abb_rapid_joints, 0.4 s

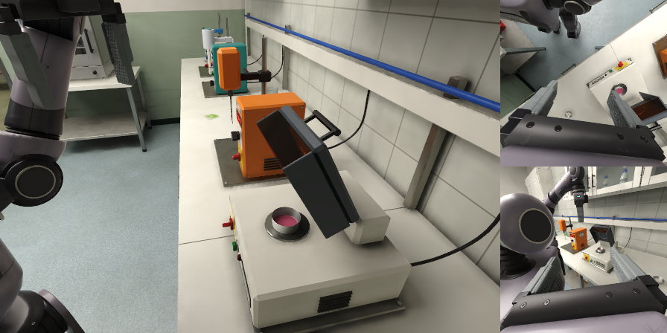R joints 65 33 -7 126 -63 70 -3, 282 -96 1357, -3 100 -7, 99 4 9, 94. L joints 9 146 29 88 -26 115 -155, 261 308 1374, 0 0 -100, 0 100 0, 94. Torso joints 411. Camera 613 136 1466, -47 70 -54, 84 55 -1
T_ROB_R: MoveAbsJ [65.4,32.8,-7.1,125.5,-63.5,70.4,-2.5], vmax, fine, tool0;
T_ROB_R: g_MoveTo 94.0;
T_ROB_L: MoveAbsJ [8.9,146.5,28.9,88.2,-26.4,115.2,-154.8], vmax, fine, tool0;
T_ROB_L: g_MoveTo 94.0;
Set_torso [410.6];

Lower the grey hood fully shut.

T_ROB_R: MoveAbsJ [65.5,32.7,-7.2,125.4,-63.6,70.4,-2.5], vmax, fine, tool0;
T_ROB_L: MoveAbsJ [8.3,144.2,29.1,87.7,-28.2,115.2,-152.3], vmax, fine, tool0;
